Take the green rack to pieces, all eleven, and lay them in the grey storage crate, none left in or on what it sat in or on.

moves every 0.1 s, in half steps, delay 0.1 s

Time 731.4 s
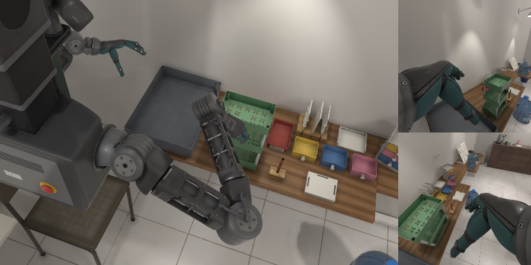C552 R540760459496588548593520470096t515488623i521606624m504606625r487607622e538736358 L449753527564574478436535431096t515512623i521394624m504394625r487393622e344777473

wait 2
L501496506503498500500
L503488513504494501500e491490514
L505480522509488502500e485482524
L504474529514484502500e480476530
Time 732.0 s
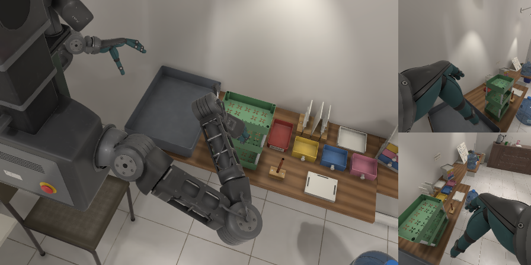C552 R541760459496588548593520470096t515488623i521606624m504606625r487607622e538736358 L449752529564575482438536430096t515512623i521394624m504394625r487393622e344776475

L503464537518482500500e475470536
L504454542524480496500e470460543
L501442545528478495500e466452544
L498432543533480491500e462444546
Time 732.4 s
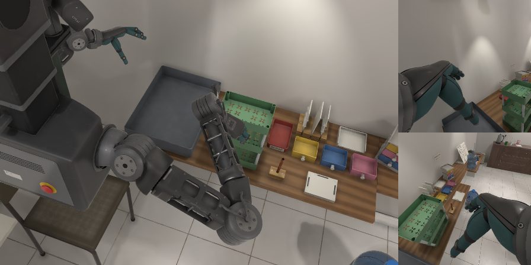C552 R541760459496588548593520470096t515488623i521606624m504606625r487607622e538736358 L450743538566575503449547428096t515512623i521394624m504394625r487393622e339769483

L495424540536482488500e456434547
L493418533540486486500e450426544
L488412524544492485500e447418539
L484414513544500485500e440414531
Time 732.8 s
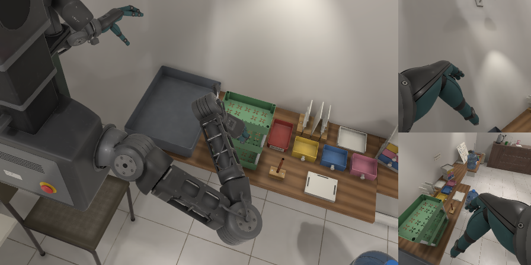C552 R541760459496588548593520470096t515488623i521606624m504606625r487607622e538736358 L449723548571562534464573443096t515512623i521394624m504394625r487393622e326750495

L479420501544508487500e435410522
L472432490542514493500e434410510
L466450482537520499500e430406499
L458470478532524506500e428410487
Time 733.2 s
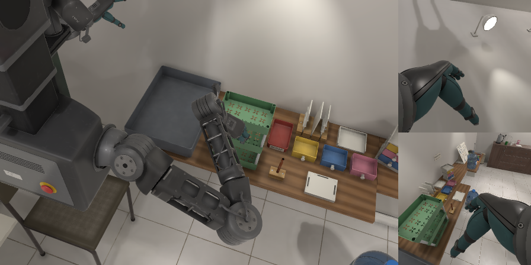C552 R541760459496588548593520470096t515488623i521606624m504606625r487607622e538736358 L444708547578545544464589472096t515512623i521394624m504394625r487393622e312731497

L447492476524524515500e428418474
L436512480516522521500e431426464
L423528486508520528500
Re500502500 L411542491499514533500e434444445
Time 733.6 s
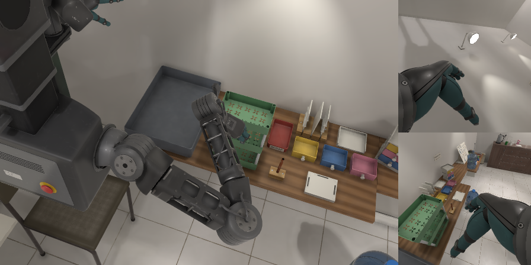C552 R541760459496588548593520470096t515488623i521606624m504606625r487607622e538736358 L432709543578549539451586490096t515512623i521394624m504394625r487393622e300718492

L402550496492508535500e439456442
L395558501486500535500e446470434
L391560503483494533500e451482433
L390560504480490533500e457490436
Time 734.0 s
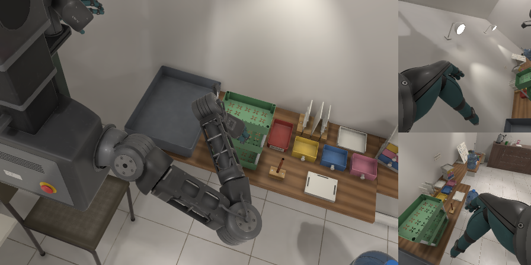C552 R540761459496588548593520470096t515488623i521606624m504606625r487607622e538736358 L410722542564570532430570487096t515512623i521394624m504394625r487393622e287708479

L394556505478486529500e465498439
L401552503480482525500e470504446
L412548500479482522500
L423542498480482517500
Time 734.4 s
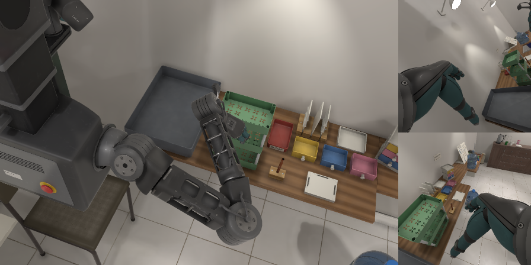C552 R540760459496588548593520470096t515488623i521606624m504606625r487607622e538736358 L384736542543587525420550467096t515512623i521394624m504394625r487393622e277708463

L436536499483482514500
L449530496487486510500e489512470
Re500506500 L463522498491490508500e491516480
L477514499495492506500
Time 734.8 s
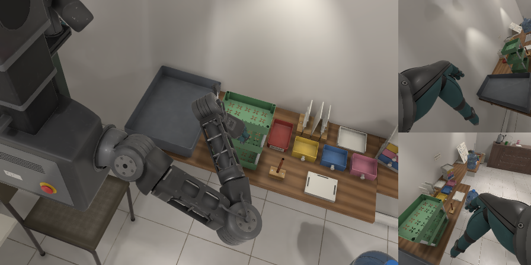C552 R540761459496588548593520470096t515488623i521606624m504606625r487607622e538736358 L373742541534592520420540454096t515512623i521394624m504394625r487393622e274710458

L489504501497496503500
hold
hold
hold
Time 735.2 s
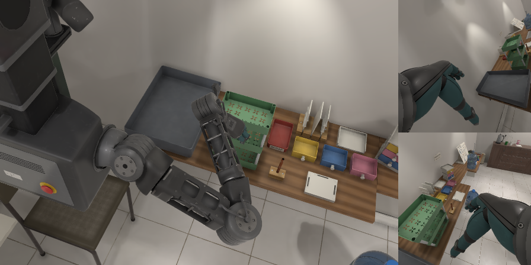C552 R541760459496588548593520470096t515488623i521606624m504606625r487607622e538736358 L371743541532593519421537452096t515512623i521394624m504394625r487393622e274711456

Lt505497501i500497499m500499500
Lt534476502i501487494m500492499r500497499
Lt557446489i503478488m500478495r499488496
Lt553420469i505469477m500465486r497476488
Lt515412454i504475479m500468484r496473484
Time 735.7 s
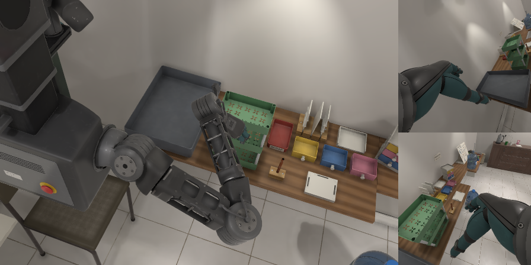C552 R541760459496588548593520470096t515488623i521606624m504606625r487607622e538736358 L371743541532593519421537452084t562478620i523378617m504378623r487385619e274711456

Lt485434461m501480487r497481487
Li501493493m501490491r498488490
Lt485487493i501496495m500493493r499491491
Lt493496498
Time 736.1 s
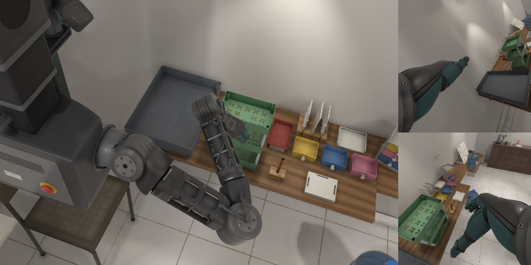C552 R541760459496588548593520470096t515488623i521606624m504606625r487607622e538736358 L371743541532593519421537452029t560399576i526360601m505350606r483360603e274711456

Li501497496
R499500502 Li501497496
R498502506502498501500
R495502512502496501500 Lt500499500i500497496
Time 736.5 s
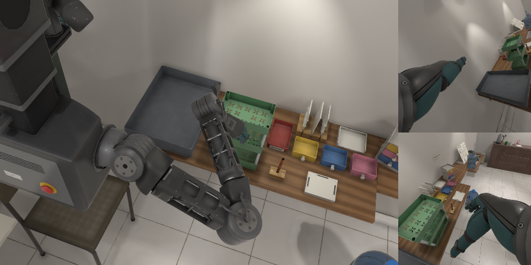C552 R540760460496588548593520471096t515488623i521606624m504606625r487607622e538736358 L371743541532593519421537452029t555397575i527360601m504346602r483355597e274711456

R493504515503494503500e501504506
R491506521506492502500e498512506
R488506524506490502500e498514509
R486506530506486502500e498514514
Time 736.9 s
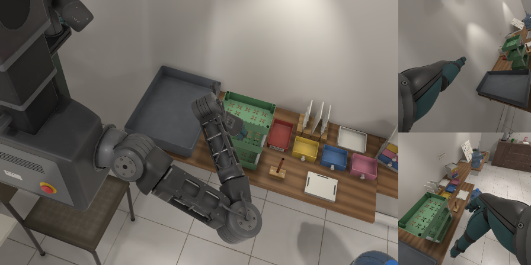C552 R539762463492586550594523476096t515488623i521606624m504606625r487607622e539737359 L371743541532593519421537452028t556396574i526360601m504346602r483355597e274711456

R483504533507486504500e498516514
R479506537507484504500e500516518
R475506542507482504500e501516521
R472504547510480503500e499518523
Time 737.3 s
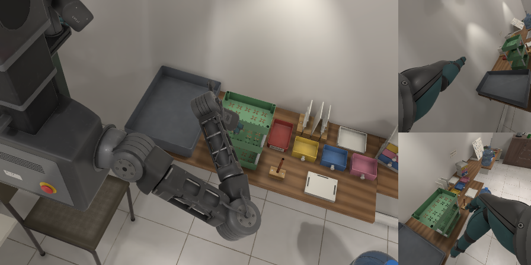C552 R534763471485583553596525488096t515488623i521606624m504606625r487607622e539740362 L371743541532593519421537452028t555396574i526360601m504346602r483355597e274711456

R468502551512478502500e501518527
R465500554512476502500e501518530
R460496558513476500500e502518535
R453496560514474502500e501516537
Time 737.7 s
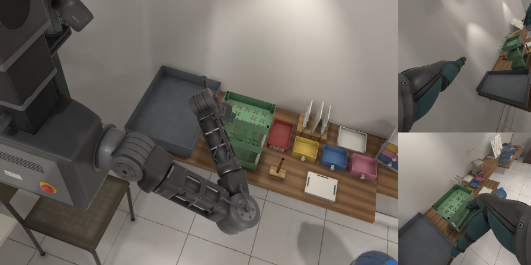C552 R527763482474579556596527506096t515488623i521606624m504606625r487607622e539743368 L371743541532593519421537452028t555396574i526360601m504346602r483355597e274711456

R449494561516472500500e502514538
R446490562515470497500e502510541
R439486564517468496500e503508547
R436484564517466496500e504504548
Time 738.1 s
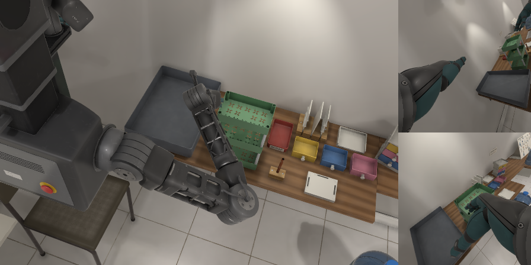C552 R514761498461572557592523532096t515488623i521606624m504606625r487607622e540747380 L371743541532593520421537452028t555396574i526360601m504346602r483355597e274711456

R433482561516466493500e503504549
R429480558518464491500e503498549
R423478555519464490500e505490551
R422478553519464487500e506488552
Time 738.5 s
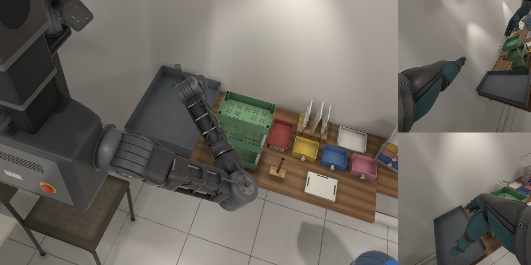C552 R500757509452568555582514555096t515488623i521606624m504606625r487607622e540747389 L371743541532593520421537452028t555396574i526360601m504346602r483355597e274711456

R421476548520464485500e505484554
R421478541518464484500e505478554
R424480538517464483500e505472554
R425480534518464481500e503470552
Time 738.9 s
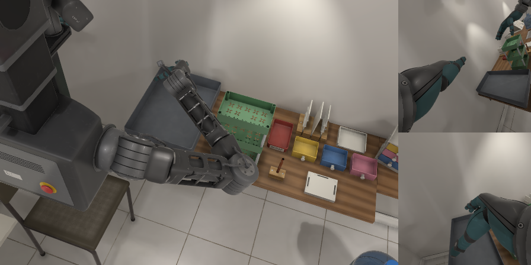C552 R483753519446567550565496576096t515488623i521606624m504606625r487607622e541744401 L371743541532593519421537452028t555396574i526360601m504346602r483355597e274711456

R427482528519464480500e502466548
R432488522518466478500e501462545
R438490518518468476500e503458544
R443494515518468476500e502454541
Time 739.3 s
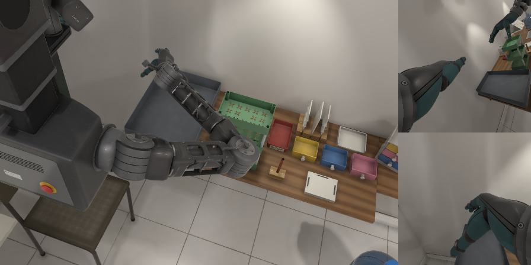C552 R467749525444570545541476588096t515488623i521606624m504606625r487607622e541736412 L371743541532593520421537452028t555396574i526360601m504346602r483355597e274711456

R450496513516468474500e501454537
R458500509516470474500e499452533
R465502507513472475500e498452530 L500500500
R474504507513474475500e499448526
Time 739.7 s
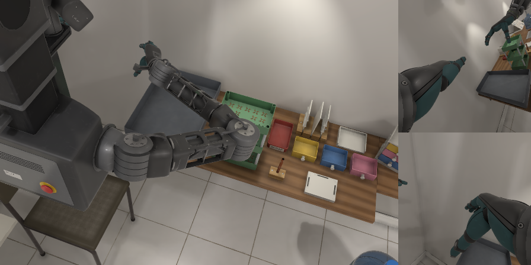C552 R457749528448575541514460590096t515488623i521606624m504606625r487607622e541726420 L371743541532593520421537452028t555396574i526360601m504346602r483355597e274711456

R481506505513476475500e496450523
R489508504512478476500e499448517
R495508503509480476500e498448514
R500508503509482476500e497452513
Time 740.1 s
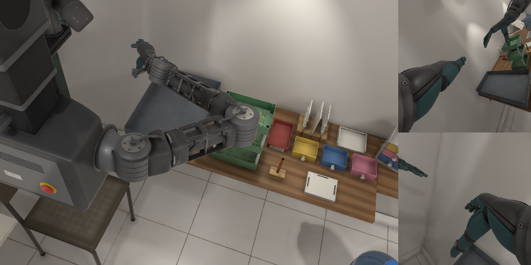C552 R453750529455580540490451586096t515488623i521606624m504606625r487607622e541715425 L371743541532593519421537452028t555396574i526360601m504346602r483355597e274711456

R505506504511484478500e495456509
R507508504509486479500
R510508503505486481500
R513506503504488483500e493458505
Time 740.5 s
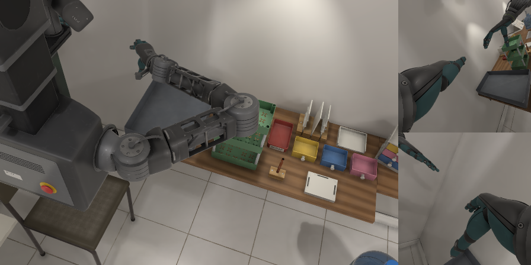C552 R455752530464584541472448581096t515488623i521606624m504606625r487607622e540706427 L371743541532593519421537452028t555396574i526360601m504346602r483355597e274711456

R514504502506490484500e496462502
R514504502506492487500e497470500
R513502503505494488500e497476500
R513504500503494490500
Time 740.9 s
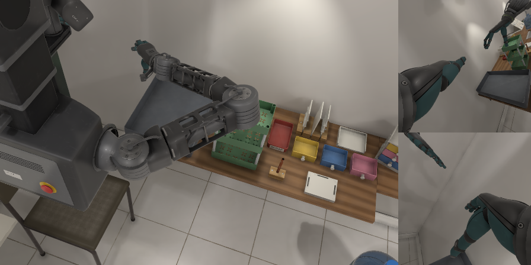C552 R458753530471586542459449576096t515488623i521606624m504606625r487607622e539698428 L371743541532593519421537452028t555396574i526360601m504346602r483355597e274711456

R510500501501496493500
R507500501501498496500
hold
hold
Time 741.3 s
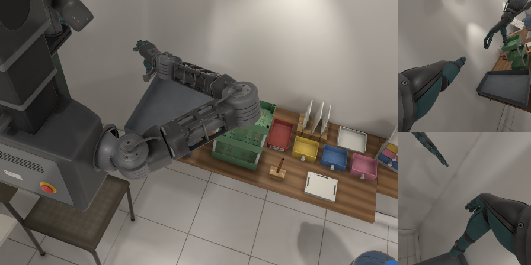C552 R460753531474586543456450574096t515488623i521606624m504606625r487607622e539696428 L371743541532593519421537452028t555396574i526360601m504346602r483355597e274711456

R500500500
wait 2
Rt504502501i500502499
Rt531521502i501510496m500507499r500502499
Rt555551491i503526485m500518496r499512496
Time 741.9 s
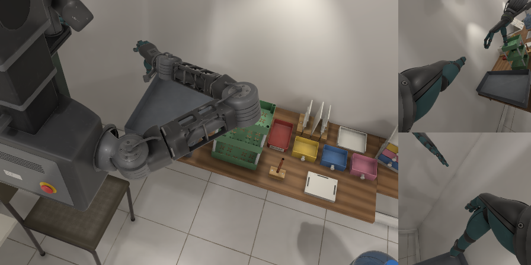C552 R460753530474586543456450574096t518489624i521606624m504607625r487607622e539696428 L371743541532593519421537452028t555396574i526360601m504346602r483355597e274711456

Rt554578471i505533477m500531489r497520491
Rt520588454i505528477m500537480r496532480
Rt490568460i503517483m501524485r496524482
Rt480538477i501508492m501511491
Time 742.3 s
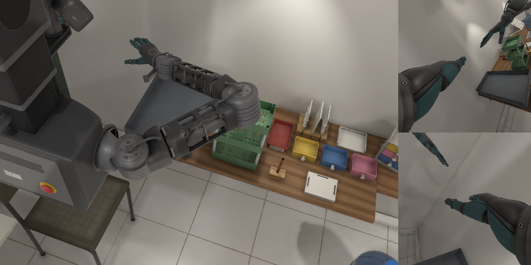C552 R460753530474586543456450574048t577578590i526638604m504644610r484635607e539696428 L371743541532593519421537452028t555396574i526360601m504346602r483355597e274711456

Rt485515491i500504495m500506494r499506493
Rt491506498i500502497
B500500498
B501500491
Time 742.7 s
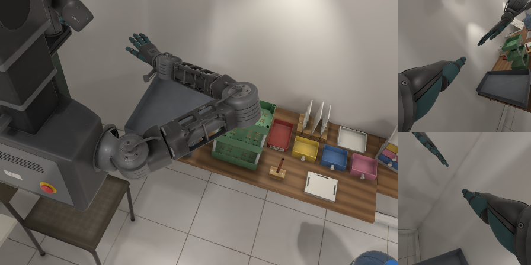C552 R460753530474586543456450574030t558603575i526643597m504653602r482644597e539696428 L371743541532593519421537452028t555396574i526360601m504346602r483355597e274711456

Rt497501500 B503500481
Rt496502500 B505500470
B506500459
Rt501500500 B507501450
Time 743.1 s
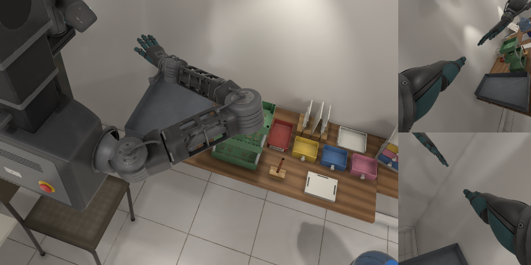C552 R471753527477586545462450578029t554605574i526643597m504653602r482645597e541696418 L384743546533593517417537459028t555396574i526360601m504346602r483355597e280711469

Rt501500500 B508501442
Rt501499500 B510501435
Rt499500500 B511502429
Rt501500500 B511502425
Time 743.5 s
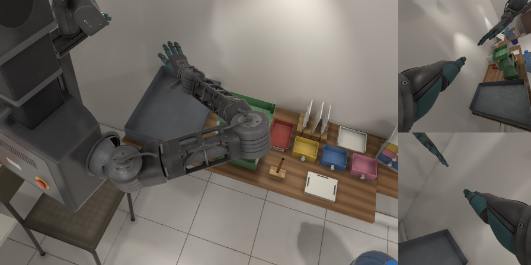C552 R496753516487586549478450583029t554604574i526643597m504653602r482645597e543696396 L413743551536593510410537476028t555396574i526360601m504346602r483355597e297711496

B511503422
B511504421
B511505421
B510505424
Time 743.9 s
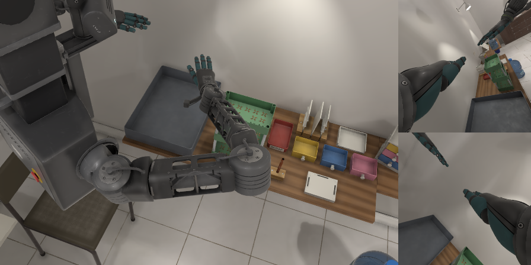C552 R521753497498586550498450586029t556604574i526643597m504653602r482645597e539696369 L449743551537593501407537498028t555396574i526360601m504346602r483355597e323711525

B510505427
B509506432
B507506438
B506505446
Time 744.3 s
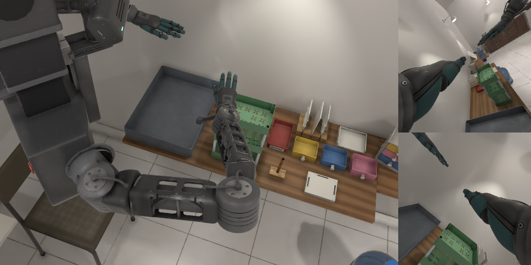C552 R537753479508586550514450585029t556604574i526643597m504653602r482645597e531696351 L476743545537593494408537515028t555396574i526360601m504346602r483355597e344711541

B505504455
B503503465
B501501475
B500500486
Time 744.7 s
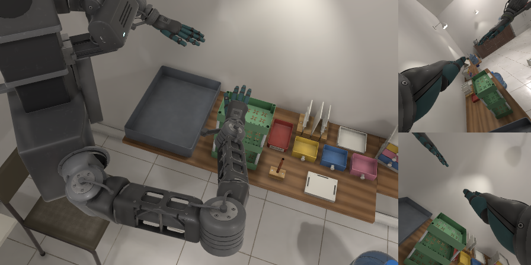C552 R544753465514586548525450583029t556604574i526643597m504653602r482645597e522696338 L493743538536593490411537526028t555396574i526360601m504346602r483355597e364711552

hold
hold
hold
hold
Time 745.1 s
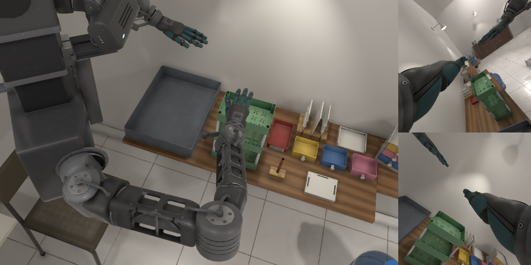C552 R545753463515586548526450582029t556604574i526643597m504653602r482645597e520696335 L495743537536593489411537528028t555396574i526360601m504346602r483355597e367711553

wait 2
R500502500 L500502500
R500508500e500508500 L500508500e500508500
R500516500e500518500 L500518500e500518500
R500524500e500524500 L500524500e500526500
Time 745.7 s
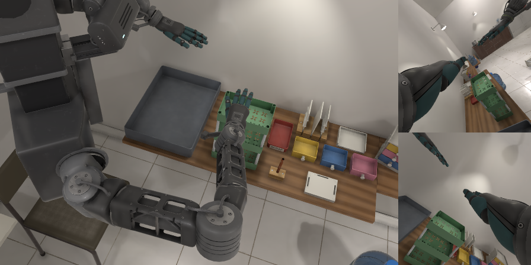C552 R545754463515586548526450582029t556604574i526643597m504653602r482645597e520697335 L495744537536593489411537528028t555396574i526360601m504346602r483355597e367711553

R500530500e500530500 L500530500e500532500
R500538500e500538500 L500536500e500536500
R500544500e500544500 L500544500e500540500
R500548500e500550500 L500550500e500542500
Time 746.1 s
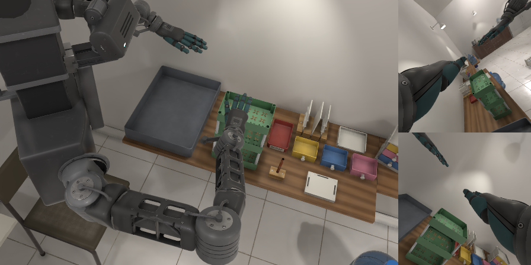C552 R545761463515586548526450582029t556604574i526643597m504653602r482645597e521703335 L495751537536593489411537528028t555396574i526360601m504346602r483355597e367718553

R500552500e502552500 L500552500e500546500
R500546500e500546500 L500544500e500544500
R500542500e500542500 L500540500e500542500
R500542500e500542500 L500544500e500542500
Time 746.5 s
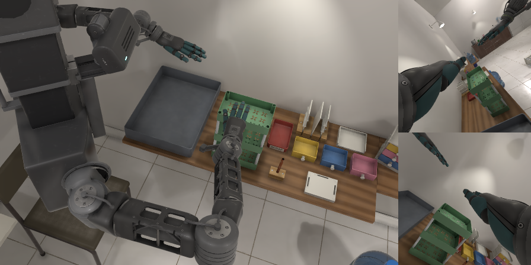C552 R545772463515586548526450582029t556604574i526643597m504653602r482645597e521716335 L495762537536593489411537528028t555396574i526360601m504346602r483355597e367730553

R500542500e500542500 L500542500e500542500
R500542500e500542500 L500542500e500542500
R500544500e500542500 L500542500e500542500
R500542500e500542500 L500540500e500542500
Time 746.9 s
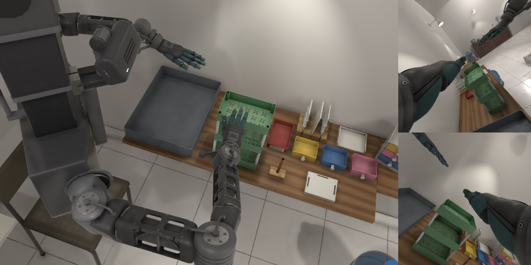C552 R545781463515586548526450582029t556604574i526643597m504653602r482645597e521723335 L495771537536593489411537528028t555396574i526360601m504346602r483355597e367737553

R500542500e500542500 L500542500e500542500
R500540500e500540500 L500542500e500542500
R500542498e500542500 L500544500e500542500
R500540500e500542500 L500540500e500540500
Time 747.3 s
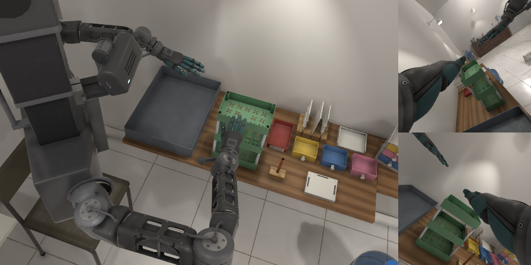C552 R545790463515586548526450582029t556604574i526643597m504653602r482645597e521732335 L495780537536593489411537528028t555396574i526360601m504346602r483355597e367746553

R500540500e500540500 L500540500e500540500
R500538500e500538500 L500538500e500540500
R500538500e500538500 L500538500e500540500
R500538500e500540500 L500538500e500540500
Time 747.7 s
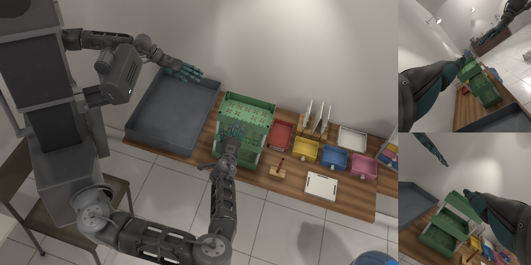C552 R545799463515586548526450582029t556604574i526643597m504653602r482645597e521741335 L495789537536593489411537528028t555396574i526360601m504346602r483355597e367755553

R500540500e500540500 L500538500e500540500
R500542500e500542500 L500542500e500540500
R500540500e500540500 L500540500e500540500
R500540500e500540500 L500540500e500540500
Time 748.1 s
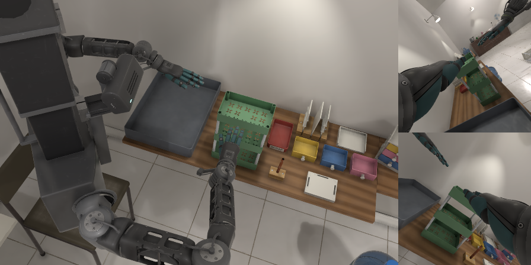C552 R545807463515586548526450582029t556604574i526643597m504653602r482645597e521750335 L495798537536593489411537528028t555396574i526360601m504346602r483355597e367763553

R500538500e500538500 L500538500e500540500
R500540500e500540500 L500542500e500540500
R500540500e500540500 L500540500e500540500
R500540500e500540500 L500540500e500540500
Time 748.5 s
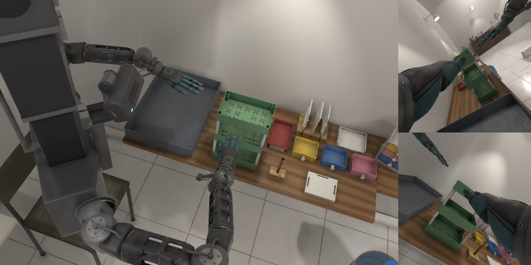C552 R545816463515586548526450582029t556604574i526643597m504653602r482645597e521759335 L495806537536593489411537528028t555396574i526360601m504346602r483355597e367772553

R500538500e500538500 L500538500e500540500
R500540500e500540500 L500538500e500538500
R500538500e500538500 L500538500e500538500
R500538500e500538500 L500540500e500538500
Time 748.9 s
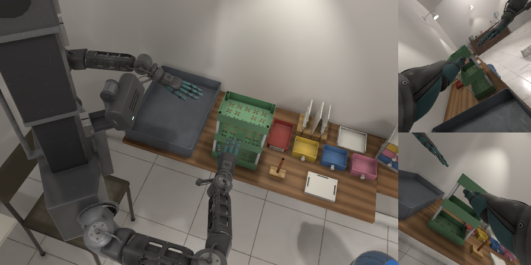C552 R545825463515586548526450582029t556604574i526643597m504653602r482645597e521767335 L495815537536593489411537528028t555396574i526360601m504346602r483355597e367781553

R500536500e500536500 L500536500e500538500
R500538500e500538500 L500536500e500538500
R500536500e500536500 L500536500e500538500
R500534500e500534500 L500534500e500538500
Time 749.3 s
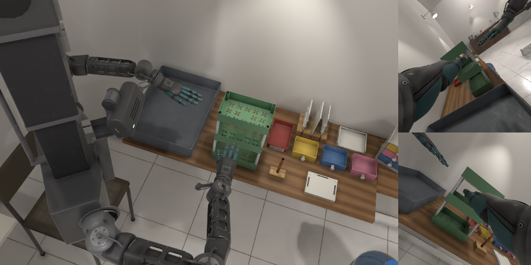C552 R545833463515586548526450582029t556604574i526643597m504653602r482645597e521776335 L495823537536593489411537528028t555396574i526360601m504346602r483355597e367789553

R500526500e498528500 L500526500e500536500
R500520500e498520500 L500520500e500528500
R500512500 L500512500e500516500
L500504500
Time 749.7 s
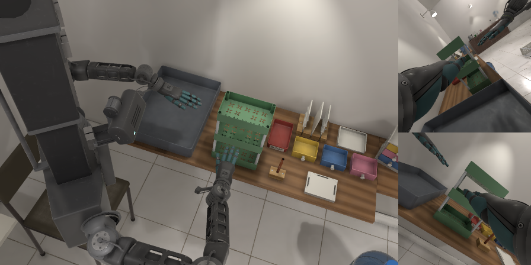C552 R545839463515586548526450582029t556604574i526643597m504653602r482645597e520782335 L495829537536593489411537528028t555396574i526360601m504346602r483355597e367797553

hold
hold
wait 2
E503499
E519495
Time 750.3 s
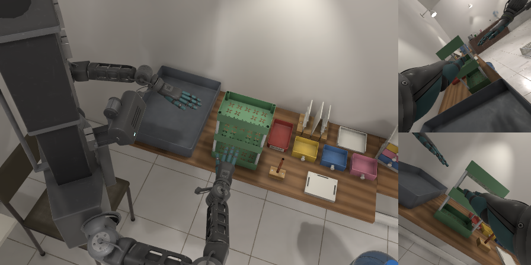C552 R545839463515586548526450582029t556604574i526643597m504653602r482645597e520782335 L495829537536593489411537528028t555396574i526360601m504346602r483355597e367797553

E548488
E583480
E613473
E631468
